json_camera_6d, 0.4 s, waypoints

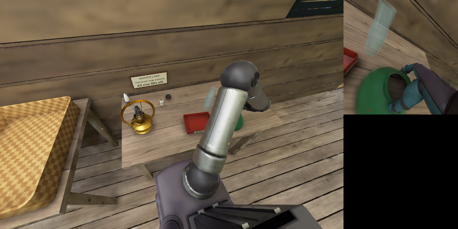R 447 -15 819, 0 62 79, 5 -79 61, 90, tips 15 -5 124, 24 100 125, 7 99 125, -10 42 56, -22 42 51. Base. Head -17 52. Camera 730, 0 -62 -79
{"arm": {"position": [0.447, -0.015, 0.819], "rotation": [-0.999, -0.039, 0.026, 0.047, -0.787, 0.615], "gripper": 0.090, "thumb": [0.015, -0.005, 0.124], "index": [0.024, 0.100, 0.125], "middle": [0.007, 0.099, 0.125], "ring": [-0.010, 0.042, 0.056], "little": [-0.022, 0.042, 0.051]}, "base": [0.000, 0.000, 0.000], "head": [-0.296, 0.906]}

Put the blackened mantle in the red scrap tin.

{"arm": {"position": [0.447, -0.022, 0.811], "rotation": [-0.999, -0.033, 0.020, 0.038, -0.787, 0.615], "gripper": 0.096, "thumb": [0.015, -0.013, 0.123], "index": [0.024, 0.107, 0.124], "middle": [0.007, 0.107, 0.125], "ring": [-0.010, 0.041, 0.062], "little": [-0.021, 0.040, 0.054]}, "base": [0.000, 0.000, 0.000], "head": [-0.295, 0.905]}
